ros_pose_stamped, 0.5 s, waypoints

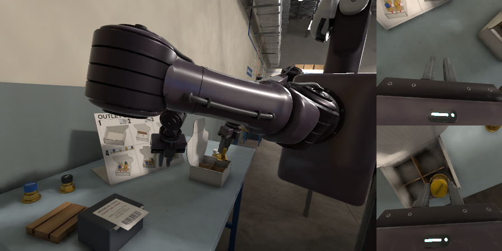R 454 -124 130, 26 0 -97, 1 -100 0, 35. L 474 210 132, 43 -23 -87, -48 -88 0, 16. Base. Camera -32 621 391, 69 -70 -18, -70 -71 8
right_pose: {position: {x: 0.4543, y: -0.1235, z: 0.1303}, orientation: {x: 0.992, y: 0.006, z: 0.130, w: 0.001}}
right_gripper: {position: 0.0351}
left_pose: {position: {x: 0.4743, y: 0.2104, z: 0.1323}, orientation: {x: 0.938, y: -0.238, z: 0.243, w: 0.061}}
left_gripper: {position: 0.0162}
base: {forward: 0.0000, left: 0.0000, turn_left: 0.000}

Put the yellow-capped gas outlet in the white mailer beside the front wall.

right_pose: {position: {x: 0.4551, y: -0.1229, z: 0.0891}, orientation: {x: 0.991, y: 0.006, z: 0.130, w: 0.001}}
right_gripper: {position: 0.0000}
left_pose: {position: {x: 0.4736, y: 0.2101, z: 0.1327}, orientation: {x: 0.938, y: -0.238, z: 0.243, w: 0.061}}
